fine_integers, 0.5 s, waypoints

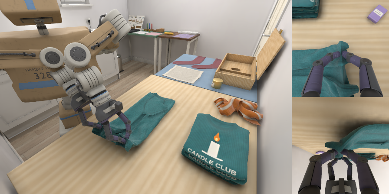R 449 115 78, 61 32 -72, -46 89 1, 0, tips 0 -11 144, 0 6 142. L 556 175 78, 49 24 -84, 45 -89 1, 1, tips 0 11 143, 0 -6 142. Base. Camera 864 101 468, -73 38 -57, 47 88 -1
44900,11541,7847,-5541,23232,2383,9,0,-1077,14378,0,592,14248,55604,17468,7778,-28237,-6853,-8344,108,0,1121,14335,0,-647,14244,0,0,0

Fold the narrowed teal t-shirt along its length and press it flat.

44705,11478,11105,-4946,23416,3111,0,0,1106,13221,0,-2201,12526,55560,17100,11099,-29449,-7521,-9287,0,0,-1074,13238,0,2126,12519,-11,-14,-2
